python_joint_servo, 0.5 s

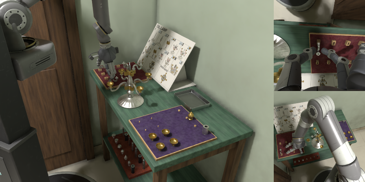R joints 25 52 17 116 -69 17 -7, 543 -75 75, 12 -2 -99, 62 78 6, 15, tips 0 -22 175, 30 124 158, 0 16 176, -30 122 158. Torso joints 915. Base. Camera -516 -772 712, 77 38 -51, 44 -90 -1
arm.servo_j([0.428, 0.900, 0.305, 2.028, -1.197, 0.289, -0.119])
arm.gripper.move(0.015)
arm.move_thumb(0.000, -0.022, 0.175)
arm.move_index(0.030, 0.124, 0.158)
arm.move_middle(0.000, 0.016, 0.176)
arm.move_ring(-0.030, 0.122, 0.158)
torso.move(0.915)
base.move(0.000, 0.000, 0.000)

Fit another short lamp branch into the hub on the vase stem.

arm.servo_j([0.399, 0.932, 0.266, 2.006, -1.202, 0.255, -0.094])
arm.gripper.move(0.022)
arm.move_thumb(0.000, -0.023, 0.176)
arm.move_index(0.030, 0.123, 0.158)
arm.move_middle(0.000, 0.022, 0.178)
arm.move_ring(-0.030, 0.126, 0.156)
